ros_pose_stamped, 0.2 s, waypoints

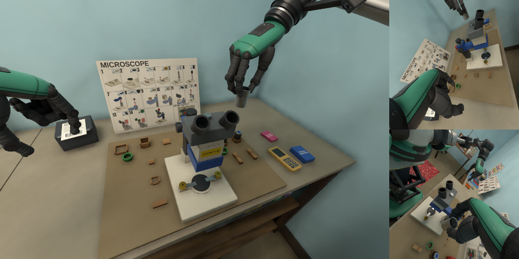R 485 -229 307, 3 -1 -100, -20 98 -1, 22, tips 15 27 124, 24 64 125, 6 64 125, -10 42 57, -22 42 51. L 430 162 261, 0 1 -100, -66 75 1, 34, tips 15 -13 124, 15 -80 126, 6 -44 74, -10 -40 66, -21 -39 59. Base. Head -14 26. Camera 183 -23 440, 76 -22 -61, -24 -97 5
right_pose: {position: {x: 0.4846, y: -0.2290, z: 0.3075}, orientation: {x: -0.098, y: 0.995, z: -0.005, w: 0.015}}
right_gripper: {position: 0.0220}
right_thumb: {thumb_x: 0.0150, thumb_y: 0.0272, thumb_z: 0.1241}
right_index: {index_x: 0.0241, index_y: 0.0641, index_z: 0.1254}
right_middle: {middle_x: 0.0065, middle_y: 0.0642, middle_z: 0.1254}
right_ring: {ring_x: -0.0101, ring_y: 0.0416, ring_z: 0.0565}
right_little: {little_x: -0.0218, little_y: 0.0416, little_z: 0.0512}
left_pose: {position: {x: 0.4298, y: 0.1624, z: 0.2615}, orientation: {x: -0.355, y: 0.935, z: 0.004, w: 0.003}}
left_gripper: {position: 0.0342}
left_thumb: {thumb_x: 0.0153, thumb_y: -0.0129, thumb_z: 0.1241}
left_index: {index_x: 0.0148, index_y: -0.0805, index_z: 0.1256}
left_middle: {middle_x: 0.0061, middle_y: -0.0437, middle_z: 0.0741}
left_ring: {ring_x: -0.0101, ring_y: -0.0401, ring_z: 0.0661}
left_little: {little_x: -0.0211, little_y: -0.0391, little_z: 0.0593}
base: {forward: 0.0000, left: 0.0000, turn_left: 0.000}
head: {pan: -0.250, tilt: 0.452}

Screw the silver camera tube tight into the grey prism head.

right_pose: {position: {x: 0.4586, y: -0.1792, z: 0.3324}, orientation: {x: -0.127, y: 0.992, z: -0.002, w: 0.016}}
right_gripper: {position: 0.0073}
right_thumb: {thumb_x: 0.0163, thumb_y: 0.0442, thumb_z: 0.1196}
right_index: {index_x: 0.0227, index_y: 0.0561, index_z: 0.1232}
right_middle: {middle_x: 0.0061, middle_y: 0.0550, middle_z: 0.1220}
right_ring: {ring_x: -0.0101, ring_y: 0.0420, ring_z: 0.0562}
right_little: {little_x: -0.0216, little_y: 0.0420, little_z: 0.0507}
left_pose: {position: {x: 0.4299, y: 0.1625, z: 0.2618}, orientation: {x: -0.355, y: 0.935, z: 0.004, w: 0.003}}
left_gripper: {position: 0.0343}
left_thumb: {thumb_x: 0.0154, thumb_y: -0.0128, thumb_z: 0.1241}
left_index: {index_x: 0.0148, index_y: -0.0806, index_z: 0.1256}
left_middle: {middle_x: 0.0061, middle_y: -0.0437, middle_z: 0.0737}
left_ring: {ring_x: -0.0102, ring_y: -0.0401, ring_z: 0.0662}
left_little: {little_x: -0.0208, little_y: -0.0393, little_z: 0.0589}
base: {forward: 0.0000, left: 0.0000, turn_left: -0.001}
head: {pan: -0.249, tilt: 0.453}
